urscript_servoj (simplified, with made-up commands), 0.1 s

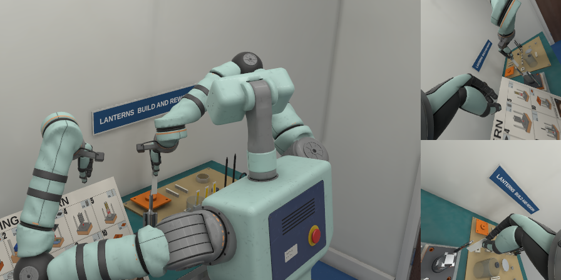R joints 136 45 -102 119 -126 107 -83, 450 -65 235, 5 -2 -100, 82 -56 6, 0, tips 13 35 104, 14 46 105, 5 37 55. L joints 60 52 8 122 139 -132 59, 426 201 324, 10 -14 -99, -58 80 -17, 9, tips 13 -29 105, 18 -50 105, 4 -50 106. Torso joints 202. Base. Camera -573 1013 957, 57 -73 -39, -78 -63 5
right: servoj([2.3757, 0.7807, -1.7745, 2.0685, -2.1915, 1.8654, -1.4483])
right: rq_move(255)
right: set_thumb([0.013, 0.035, 0.104])
right: set_index([0.014, 0.046, 0.105])
right: set_middle([0.005, 0.037, 0.055])
left: servoj([1.0517, 0.9031, 0.1459, 2.1375, 2.4217, -2.3056, 1.0325])
left: rq_move(228)
left: set_thumb([0.013, -0.029, 0.105])
left: set_index([0.018, -0.050, 0.105])
left: set_middle([0.004, -0.050, 0.106])
set_torso([0.202])
set_base([0.000, 0.000, 0.0000])

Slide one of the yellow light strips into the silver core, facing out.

right: servoj([2.3315, 0.8141, -1.7458, 2.1342, -2.2615, 1.6905, -1.5429])
right: set_thumb([0.013, 0.041, 0.102])
right: set_index([0.015, 0.040, 0.103])
right: set_middle([0.005, 0.037, 0.054])
left: rq_move(229)
